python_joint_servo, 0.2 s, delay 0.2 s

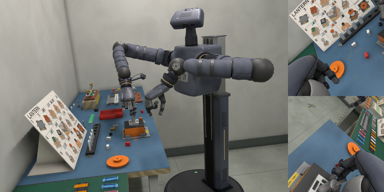R joints 110 25 -117 109 100 -30 4, 460 31 124, 0 0 -100, 27 96 0, 12, tips 15 32 124, 24 60 125, 6 58 125, -10 43 56, -22 42 51. L joints 120 83 -112 127 84 -59 23, 450 291 191, 0 0 -100, -91 42 -1, 15, tips 15 -26 125, 15 -68 125, 6 -43 74, -10 -40 66, -21 -39 60. Torso joints 636. Base. Camera 904 1241 555, -38 -89 -26, -91 41 -9
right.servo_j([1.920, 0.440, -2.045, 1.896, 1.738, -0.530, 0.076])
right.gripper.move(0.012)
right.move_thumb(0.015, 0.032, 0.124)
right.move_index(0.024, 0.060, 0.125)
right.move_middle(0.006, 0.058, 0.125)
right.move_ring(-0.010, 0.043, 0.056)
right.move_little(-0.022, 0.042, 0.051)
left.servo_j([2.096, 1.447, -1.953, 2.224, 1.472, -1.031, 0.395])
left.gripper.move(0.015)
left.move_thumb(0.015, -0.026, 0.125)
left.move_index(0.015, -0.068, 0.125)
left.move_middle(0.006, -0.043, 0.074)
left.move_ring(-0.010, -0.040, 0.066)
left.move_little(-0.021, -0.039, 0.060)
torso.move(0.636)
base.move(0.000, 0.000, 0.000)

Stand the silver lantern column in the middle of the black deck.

right.servo_j([1.890, 0.425, -1.984, 2.028, 1.151, -0.750, 1.002])
right.gripper.move(0.000)
right.move_thumb(0.018, 0.047, 0.119)
right.move_index(0.023, 0.053, 0.123)
right.move_middle(0.006, 0.053, 0.122)
right.move_ring(-0.010, 0.042, 0.056)
right.move_little(-0.021, 0.041, 0.051)
left.servo_j([2.096, 1.449, -1.953, 2.223, 1.472, -1.030, 0.392])
left.gripper.move(0.014)
left.move_thumb(0.015, -0.026, 0.124)
left.move_index(0.015, -0.067, 0.125)
left.move_ring(-0.010, -0.041, 0.065)
